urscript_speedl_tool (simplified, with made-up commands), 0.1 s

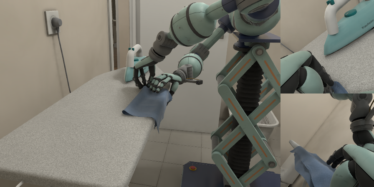R 87 351 944, -49 67 -56, -44 -74 -51, 88, tips 15 -4 124, 21 98 125, 4 98 125, -13 98 122. L 23 313 992, 5 100 9, 88 0 -48, 6, tips 15 -36 124, 22 -55 127, 3 -60 126, -14 -58 124. Camera 1214, 0 34 94, 100 0 0

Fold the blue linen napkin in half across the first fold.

right: speedl(in_tool([0.000, 0.000, 0.000, 0.00, 0.00, 0.00]), a=5)
right: rq_move(23)
right: set_thumb([0.000, 0.000, 0.000])
right: set_index([0.000, 0.000, 0.000])
right: set_middle([0.000, 0.000, 0.000])
right: set_ring([0.000, 0.000, 0.000])
left: speedl(in_tool([0.001, -0.017, -0.023, 0.00, 0.00, 0.00]), a=5)
left: rq_move(69)
left: set_thumb([0.000, 0.034, -0.006])
left: set_index([-0.005, -0.023, -0.003])
left: set_middle([0.005, -0.031, -0.007])
left: set_ring([0.001, -0.034, -0.012])
